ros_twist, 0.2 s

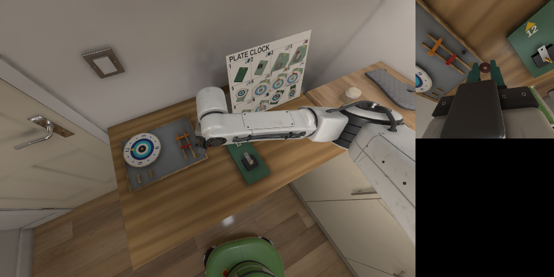R 725 136 94, 0 0 -100, -28 -96 0, 26. Base. Head -10 64. Camera 503 184 597, 43 -8 -90, -17 -98 0

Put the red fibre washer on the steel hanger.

twist: {linear: {x: -0.110, y: -0.190, z: -0.003}, angular: {x: 0.02, y: -0.03, z: 0.13}}
gripper: {position: 0.000}
cmd_vel: {linear: {x: 0.000, y: 0.000}, angular: {z: 0.00}}
head: {pan: 0.00, tilt: 0.00}
